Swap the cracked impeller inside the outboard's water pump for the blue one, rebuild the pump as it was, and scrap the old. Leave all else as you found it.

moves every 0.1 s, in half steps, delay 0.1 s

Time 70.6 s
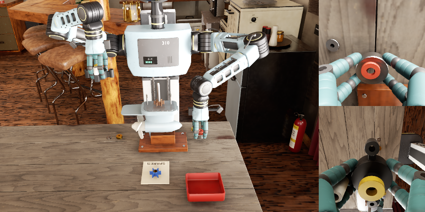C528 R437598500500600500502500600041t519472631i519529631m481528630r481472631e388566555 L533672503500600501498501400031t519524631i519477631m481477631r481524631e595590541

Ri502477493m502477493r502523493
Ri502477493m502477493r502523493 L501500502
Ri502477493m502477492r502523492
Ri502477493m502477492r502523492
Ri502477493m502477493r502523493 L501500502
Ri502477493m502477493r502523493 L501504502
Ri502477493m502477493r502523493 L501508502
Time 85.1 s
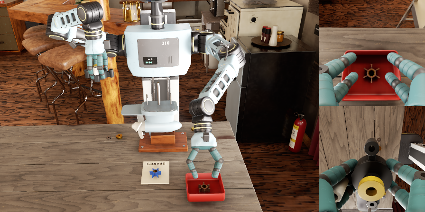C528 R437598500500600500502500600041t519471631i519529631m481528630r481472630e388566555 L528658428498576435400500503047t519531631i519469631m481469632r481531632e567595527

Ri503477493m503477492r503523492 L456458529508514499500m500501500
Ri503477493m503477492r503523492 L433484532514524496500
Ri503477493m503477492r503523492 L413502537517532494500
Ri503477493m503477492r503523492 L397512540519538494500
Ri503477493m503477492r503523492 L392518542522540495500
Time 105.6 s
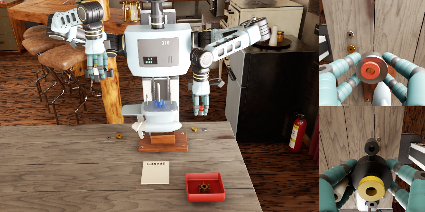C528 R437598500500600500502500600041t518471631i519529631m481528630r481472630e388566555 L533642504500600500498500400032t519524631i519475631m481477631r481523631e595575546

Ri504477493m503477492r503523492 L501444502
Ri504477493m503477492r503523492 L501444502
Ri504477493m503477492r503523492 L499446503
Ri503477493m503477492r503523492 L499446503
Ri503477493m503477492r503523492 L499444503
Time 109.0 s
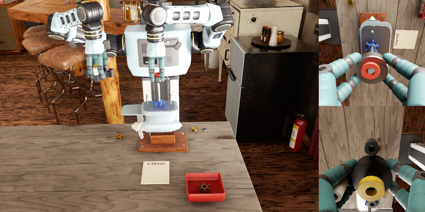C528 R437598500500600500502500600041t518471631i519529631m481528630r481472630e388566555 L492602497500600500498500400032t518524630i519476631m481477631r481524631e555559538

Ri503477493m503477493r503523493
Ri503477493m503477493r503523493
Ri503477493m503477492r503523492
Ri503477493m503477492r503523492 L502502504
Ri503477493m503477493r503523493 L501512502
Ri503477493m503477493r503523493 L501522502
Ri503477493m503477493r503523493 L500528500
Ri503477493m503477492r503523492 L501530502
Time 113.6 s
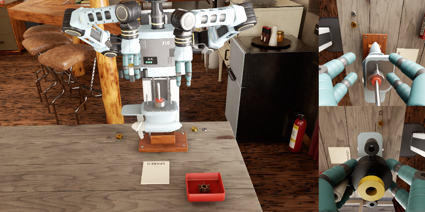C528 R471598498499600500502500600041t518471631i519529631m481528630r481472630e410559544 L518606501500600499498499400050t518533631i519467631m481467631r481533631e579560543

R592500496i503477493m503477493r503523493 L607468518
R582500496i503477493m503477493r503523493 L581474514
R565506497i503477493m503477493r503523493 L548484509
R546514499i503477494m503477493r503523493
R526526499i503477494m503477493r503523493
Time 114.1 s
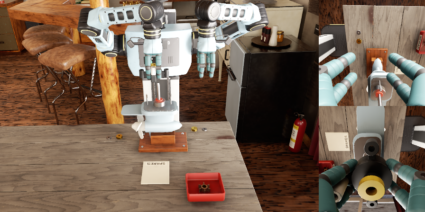C528 R490599497499600500502500600041t518471631i519529631m481528630r481472630e426559539 L537601503500600500498500400050t518533631i519467631m481467631r481533631e593563552

R512536501i503477493m503477493r503523493
R505542502i503477493m503477493r503523493
R502540504i503477493m503477493r503523493
R499528503i503477493m503477493r503523493
Ri503477493m503477493r503523493
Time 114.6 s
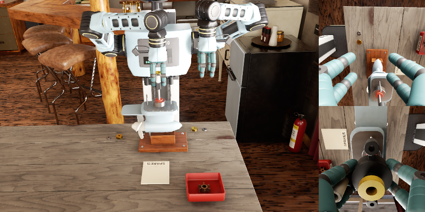C528 R493607497500600500502500600041t518471631i519529631m481528630r481472630e428561537 L537601503500600500498500400050t518533631i519467631m481467631r481533631e593563552

Ri503477493m503477493r503523493
Ri503477493m503477493r503523493
Ri503477493m503477493r503523493
Ri503477493m503477493r503523493
Ri503477493m503477493r503523493
Ri503477493m503477493r503523493
R495498502i503477493m503477493r503523493 L497498503
Ri503477493m503477493r503523493 L495498502
Ri503477493m503477493r503523493
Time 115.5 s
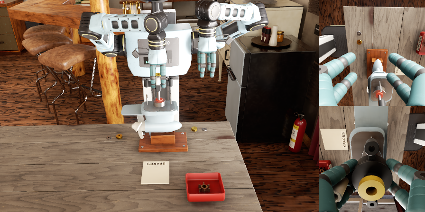C528 R492608497500600500502500600041t518471631i519529631m481528630r481472630e427562537 L537601503500600500498500400050t518533631i519467631m481467631r481533631e593563552

Ri503477493m503477493r503523493
Ri503477493m503477493r503523493
Ri503477493m503477493r503523493
Ri503477493m503477493r503523493
R499502503i503477493m503477493r503523493
R499512503i503477493m503477493r503523493e503498501
R499522503498498501500i503477493m503477493r503523493e499502498
R498528501t500514497i503477493m503477493r503523493e498506496
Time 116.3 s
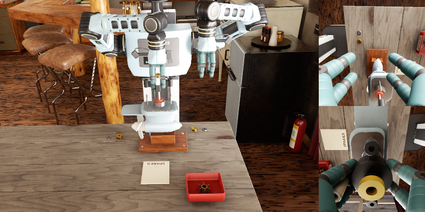C528 R492609497500600500502500600041t518471631i519529631m481528630r481472630e427562537 L537601503500600500498500400050t518533631i519467631m481467631r481533631e593563552

R498530501i503477493m503477493r503523493
R496530502i503477493m503477493r503523493
R497528503i503477493m503477493r503523493
R499524503i503477493m503477493r503523493
R499524503i503477493m503477493r503523493
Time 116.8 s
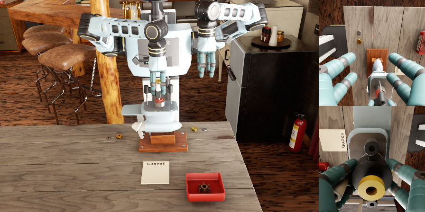C528 R492615497499600499501501600041t519471631i519529631m481528630r481472630e426563536 L537601503500600500498500400050t518533631i519467631m481467631r481533631e593563552

R499530503i503477493m503477493r503523493
R497536503i503477493m503477493r503523493
R497542503i503477493m503477493r503523493
R496542502i503477493m503477493r503523493
R498538501i503477493m503477493r503523493
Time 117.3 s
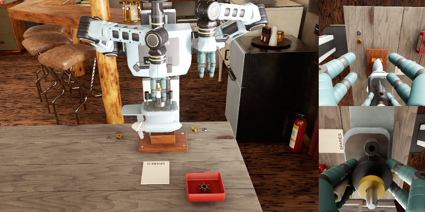C528 R492622497499600499501501600041t519471631i519529631m481528630r481472630e425566535 L537601503500600500498500400050t518533631i519467631m481467631r481533631e593563552

R498528501i503477493m503477493r503523493
R499516503i503477493m503477493r503523493
Ri503477493m503477493r503523493
Ri503477493m503477493r503523493
Ri503477493m503477493r503523493
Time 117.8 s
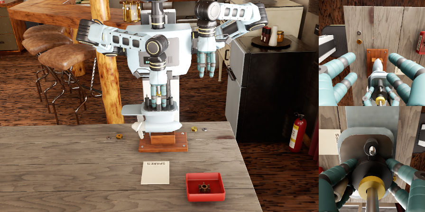C528 R492628497500600499501501600041t519471631i519529631m481528630r481472630e425568534 L537601503500600500498500400050t518533631i519467631m481467631r481533631e593563552

Ri503477493m503477493r503523493
Ri503477493m503477493r503523493
Ri503477493m503477493r503523493 Lt500503501i500497501m500496501r500504501
Ri503477493m503477493r503523493 Lt500513502i500487502m500487502r500513502
Ri503477493m503477493r503523493 Lt500523502i500476502m500477502r500523502
Ri503477493m503477493r503523493 Lt500524500i500473500m500476501r500524501
Ri503477493m503477493r503523493 Lt501520498i500482499m500478498r500522498
Ri503477493m503477493r503523493 Li500487498
Ri503477493m503477493r503523493 Li500493498
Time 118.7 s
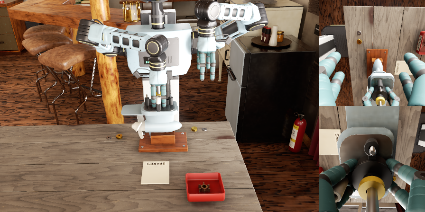C528 R492628497500600499501501600041t519471631i519529631m481528630r481472630e425568534 L537601503500600500498500400104t518561633i519441633m481442633r481558633e593563552

Ri503477493m503477493r503523493 Lt500502499
Ri503478493m503478493r503522493
Rt499509499i503482496m503483496r503518496
Rt499496503i502500503m502500503r502501503
Rt499477503i501522504m501521504r501479504
Rt500466500i500531501m500535501r500465501
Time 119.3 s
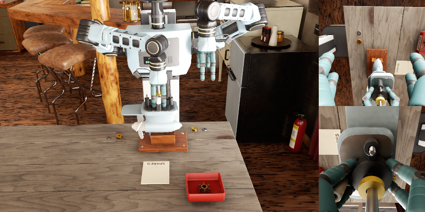C528 R492628497500600499501501600043t519470632i519529631m481529631r481471631e425568534 L537601503500600500498500400112t519566631i519434631m481435631r481565631e593563552

Rt500471497i500533497m500532498r500468498
R498504501m500522497
Rt500494498r500487496
Rr500495498
Rt500502500i500497500m500497499r500502499 L500498504t500497500i500504500m500503500r500497500
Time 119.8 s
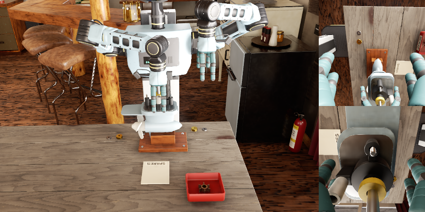C528 R492628496500600499501501600112t518436631i519564631m481565632r481436632e425568534 L537601503500600500498500400112t519566631i519434631m481435631r481565631e593563552

R499482503t500513500i500487500m500488499r500512500 L503500512t500488500i500512500m500512500r500488500
R499462503r500513500 L510500522t500488500i500512500
R499436503t500512500i500489500m500489500r500512500 L516502535t500489500i500511500m500511500r500489500
R498416505t500512498i500489500m500488500r500512500 L521506541t500489500i500511500m500511500r500490500
R492418506t500512492i500488495m500487496r500512495 L524512548t500489497i500511497m500511498r500489498e534510531
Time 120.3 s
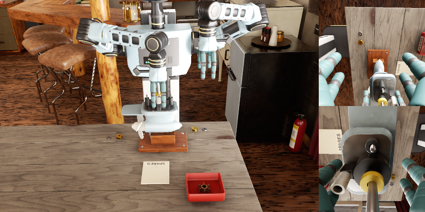C528 R492623496500600499501501600089t518448631i519553631m481554631r481447631e425566535 L538601506500600500498500400091t519553631i519446631m481446631r481554632e595564554

R479436507t500514487i500489491m500488492r500512490 L526518554t500489491i500511492m500511493r500489493
R455462512t500515484i500484483m500484484r500517483 L524528553t500485484i500514485m500512486r500488487
R429484517t500513487i500485484m500485484r500515484 L520538546t500485484i500516484m500516483r500484483
R401496525t500509491i500488488m500488487r500511488 L516550536503502501500t500488488i500513487m500513486r500487486
R383502528t500508495i500491492m500492491r500508492e396500538 L511558530t500491492i500510490m500510489r500490489
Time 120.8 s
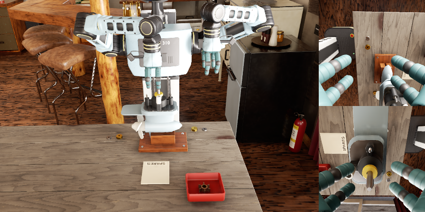C528 R486611498500600499501501600045t519471614i519532617m481533618r481468617e420562538 L544606516500600499498499400050t519532617i519466619m481465620r481536621e603567561

R372504531t500502498i500492495m500492495r500508496 L508566523t500493496i500508494m500508494r500492493
R368504533t500503499i500498498m500498498r500502498 L505574515500500500500t500498498i500507496m500507496r500493496
R368506533t500503500i500498499m500497499r500503499 L502580510t500497499i500502498m500503498r500497498
R368506533503502501500t500502499i500498499m500498499r500502499 L500580504t500499499i500501499m500501499
R370512532t500504497i500492496m500493496r500507496 L499582503t500497498i500503498m500503498r500497498
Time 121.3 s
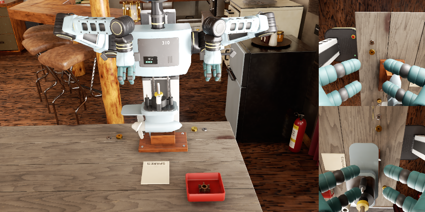C528 R463611503500600499501501600030t518477609i519523610m481524610r481477610e397564548 L546619520499600500497500400029t519523609i519478609m481477609r481523609e608575564

R374520532t500501500i500498500m500498500r500502500 L499582503t500499500i500502500m500502500r500498500e505520496
R388538528t500500501 L500582504t500498499i500504498m500504498r500496498
R408558524e441546555 L502580504t500495498i500507496m500508496r500492496
R435584516e456544539 L501582502t500500501i500499501m500500501r500500501
R459606512e470544522 L501582502t500502502
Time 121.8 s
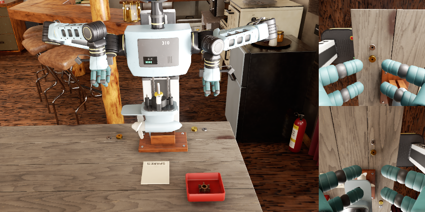C528 R436616509501600499502501600024t518480609i519520609m481520609r481480609e379574561 L546637521500600500497500400023t519520608i519481608m481481608r481520608e610580563

R479622507e480544509 L501582502m500496503
R491630504e488540499 L501582502
R497630503e494536492 L501578502
R499630503 L501574502
R499628503 L501568502
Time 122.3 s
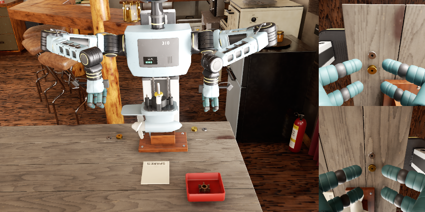C528 R429643510500600500502500600025t518480609i519520609m481521609r481480609e374583563 L546656521499600501498501400025t519521609i519479609m481480609r481520609e609585560

R501624502 L501560502e495530485
R501604502 L501548502e497528488
R501578502 L499538503
R499546503 L500526504
R499522503
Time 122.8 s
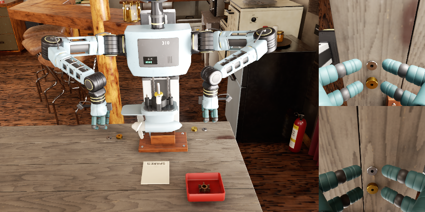C528 R429668510500600501502499600025t518480609i519520609m481521609r481480609e375589559 L546669520499600501498501400025t519521609i519479609m481480609r481520609e609590557

hold
hold
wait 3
R503498501 L502498499
hold
hold
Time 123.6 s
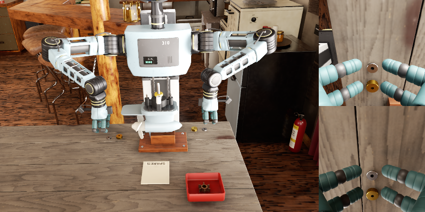C528 R429670510500600500502500600025t518480609i519520609m481521609r481480609e375590559 L546671521499600500498500400025t519521609i519479609m481480609r481520609e609590556

hold
R500512500 L501514502
R501528502 L501528502
R503540501 L501540502
R503542501e504524489 L501542502
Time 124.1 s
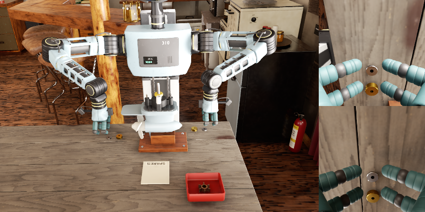C528 R429672510500600500502500600025t518480609i519520609m481521609r481480609e376591558 L546672520499600500498500400025t519521609i519479609m481480609r481520609e608591556

R501538502 L500538500499500498500
R499532503 L501532502
R499520503 L501520502
hold
hold
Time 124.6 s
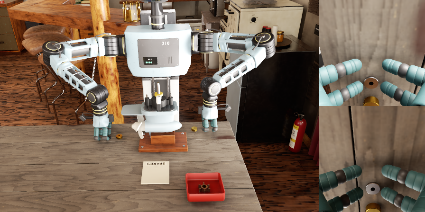C528 R429680510500600500502500600025t518480609i519520609m481521609r481480609e376595556 L546680520500600500498500400025t519521609i519479609m481480609r481520609e607594554

hold
R501500502t500505500i500495500m500495500r500505500 L499500503t500495500i500505500m500505500r500495500
R501502502 L499502503
Rt500505500i500495500m500495500r500505500 Lt500495500i500505500m500505500r500495500
Rt500505500i500495500m500495500r500505500 Lt500495500i500505500m500505500r500495500
Rt500505500i500495500m500499500r500505500 Lt500495500i500505500m500505500r500495500
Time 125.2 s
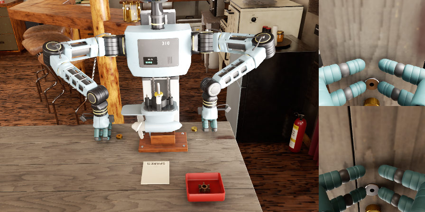C528 R429681510500600500502500600014t518485609i519516609m481516609r481484609e376595556 L546681520500600500498500400015t519515609i519484609m481484609r481516609e607594553

Rt500505500i500495500r500499500 Lt500495500i500505500m500500499r500501500
Rt500505500i500495500m500501500r500499500 Lt500495499i500505500m500499499
Rt500505500i500495500m500501500r500498500 Lt500495500i500505501r500501500
Rt500505500i500495500 Lt500495500i500505500
Rt500501499i500499499m500499500r500501499 Lt500496500i500505500
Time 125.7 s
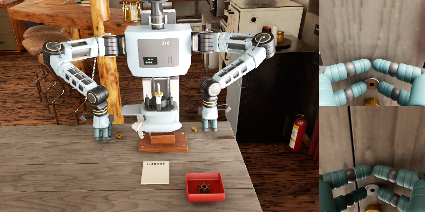C528 R429681510500600500502500600000t518493609i519508609m481515609r481485609e376595556 L546681520500600500498500400000t519507609i519491609m481485609r481515609e607594553

Rt500501498i500497498m500496499r500505498 Lt500500499i500501498m500502499r500498499
Li500501498r500497499
Rt500503498i500496497m500495498r500506498
Rt500501500i500498499m500497499r500503499 L500500500t500498499i500502498m500503499r500497499
R501494502t500501500 L500494500t500497499i500504498m500504499r500496498
R501484502 L501484502t500497498i500504497m500505498r500496498
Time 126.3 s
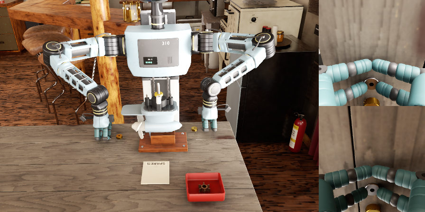C528 R429681510500600500502500600000t518494608i519507608m481514609r481486609e376595556 L546681520500600500498500400000t519507608i519493608m481486608r481513608e607594553

R501466502 L501468502t500499499i500502499m500502499r500498499
R499448503 L501450502t500499500m500502499
R499424503 L501428502
R501398502 L499402503
R501378502 L501382502
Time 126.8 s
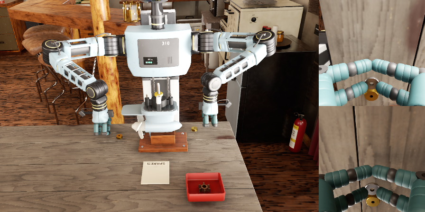C528 R429675510500600500502500600000t519494609i519507609m481514609r481487609e375593559 L546675520500600500498500400000t519506609i519493608m481486609r481513609e608592556

R501366502e497460517 L499370503t500499499
R501362502e497458517 L501366502
R502360504e502458510 L499364503i500501499
R502360504e507460506 L499364503t500500499
R503360503e513458499 L498364501
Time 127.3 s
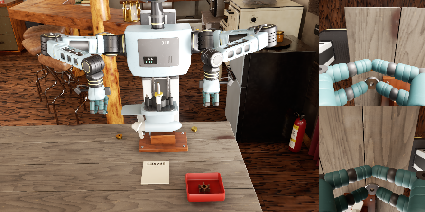C528 R429645510500600499502501600000t519494609i519507609m481514609r481487609e374586563 L546646520500600499498499400000t519506609i519493609m481486609r481513608e610585561

R514368498e521454488 L489370496
R532382492e532448475 L477380488t500499500i500502499
R559406485 L456400476
R585432475 L434424461
R607458470 L414452449
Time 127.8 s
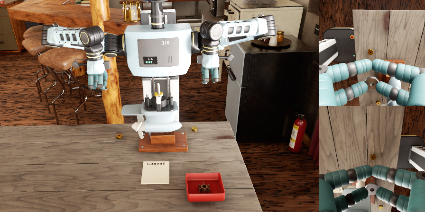C528 R434619509500600500502500600000t519494609i519507609m481514609r481487609e378576560 L543620518500600500498500400000t519506609i519493608m481486609r481513608e606575560

R621480466 L398476438
R629496464 L389492434
R633502464e603474432 L384500432e390476431
R625506466e603480441 L391506437e395484442
R608510471 L406510448
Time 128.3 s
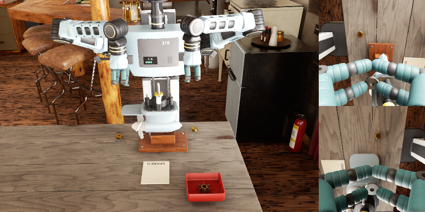C528 R459614502499600501502499600000t519494609i519507609m481514609r481487609e397567545 L522614505501600501498501400000t519506609i519493609m481486609r481513608e587567544

R581518479 L431520463
R552530488 L456530476
R526532495 L477532488
hold
R503508501
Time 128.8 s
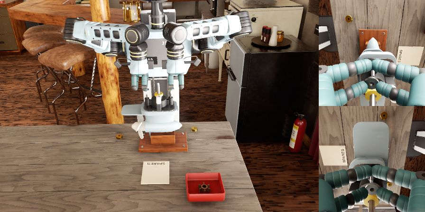C528 R475618497499600500502500600000t519494609i519507609m481514609r481487609e411567538 L508618497501600501498501400000t519506609i519493609m481486609r481513608e573567537

L499502503
hold
R501500502
hold
hold
Ri500499499
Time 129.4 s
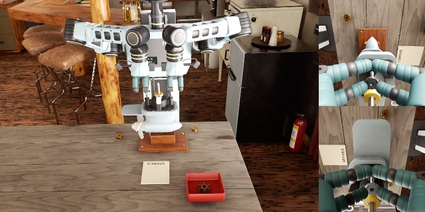C528 R476619497500600500502500600000t519494609i519507609m481514609r481487609e411567538 L508619496500600500498500400000t519506609i519493609m481486609r481513608e573567536

R500500504
hold
hold
Ri500498499
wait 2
R499504503 L501504502
R499508503 L500508500
R499510503 L500510500
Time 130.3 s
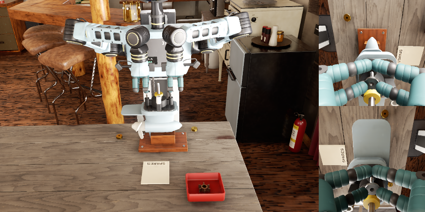C528 R476620497500600500502500600000t519494609i519507609m481514609r481487609e411567538 L508620496500600500498500400000t519506609i519493609m481486609r481513608e573567536

R501510502 L499510503
R501508502 L499508503
R501508502 L499508503
R499506503 L501506502
R499506503 L501506502
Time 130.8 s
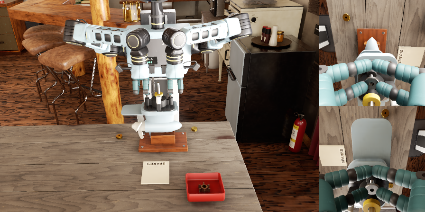C528 R476622497500600500502500600000t519494609i519507609m481514609r481487609e411568537 L508622496500600500498500400000t519506609i519493609m481486609r481513608e573568536

R499508503 L501506502
R499510503 L499506503
Rr500503499
hold
hold
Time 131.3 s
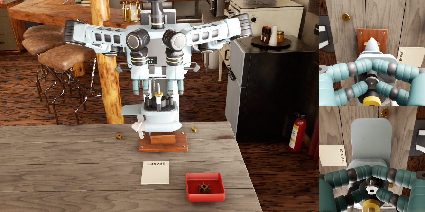C528 R476622497500600500502500600000t519494609i519507609m481514608r481486608e410568537 L508623496500600500498500400000t519506609i519493609m481486609r481513608e573569536

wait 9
R501496502
R501486502
hold
hold
R502500504
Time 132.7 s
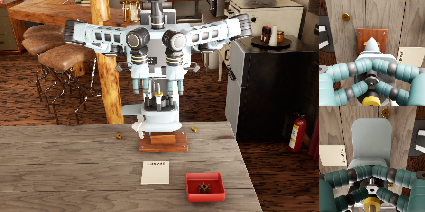C528 R476621497500600500502500600000t519494609i519507609m481514609r481487609e411568538 L508623496500600500498500400000t519506609i519493609m481486609r481513608e573569536

R501504502
R501508502
R501508502
R499508503
R499506503
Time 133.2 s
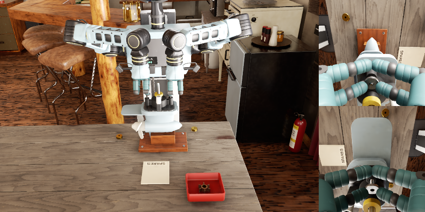C528 R476622497500600500502500600000t519494609i519507609m481514609r481487609e411568537 L508623496500600500498500400000t519506609i519493609m481486609r481513608e573569536

R499508503
R499510503
hold
hold
hold
R496496502
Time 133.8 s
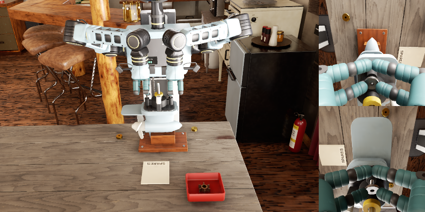C528 R476622497500600500502500600000t519494609i519507609m481514608r481487608e411568537 L508623496500600500498500400000t519506609i519493609m481486609r481513608e573569536

R493488503
R493486503
R495490504
R499498503
R501506502
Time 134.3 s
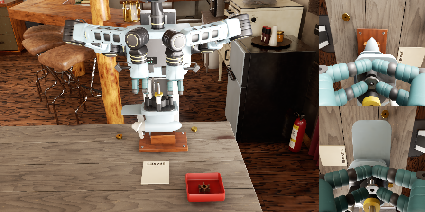C528 R475621497500600500502500600000t519494609i519507609m481514609r481487609e410568538 L508623496500600500498500400000t519506609i519493609m481486609r481513608e573569536

R501508502 L501500502
R501508502
R499506503
R499506503
R499506503
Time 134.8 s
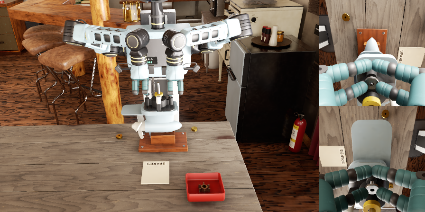C528 R475622497500600500502500600000t519494609i519507609m481514609r481487609e410569537 L508623496500600500498500400000t519506609i519493609m481486609r481513608e573569536

R501506502
hold
hold
hold
R499506503 L501504502
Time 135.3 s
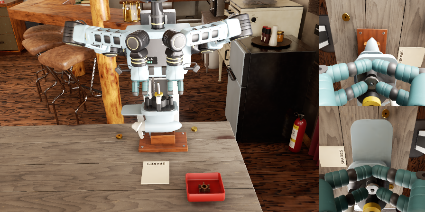C528 R475623497500600500502500600000t519494609i519507609m481514609r481487609e410569537 L508623496500600500498500400000t519506609i519493609m481486609r481513608e573569536

R499510503 L499510503
R499514503 L499514503
R501512502 L499514503
L501508502
hold
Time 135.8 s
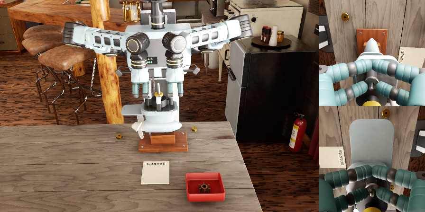C528 R475625497500600500502500600000t519494609i519507609m481514609r481487609e410570537 L508626496500600500498500400000t519506609i519493609m481486609r481513608e573569535

hold
hold
Rt500496500i500503499m500501499r500499499 Lt500504500i500497500m500499500r500501500
Rt500488501i500512501m500507500r500493500 Lt500512501i500488501m500493501r500507501
Rt500483501i500517501m500511501r500488501 Lt500517501i500483501m500489501r500511501
R499500503t500486501i500515501 Lt500514501i500485501m500490501r500511501
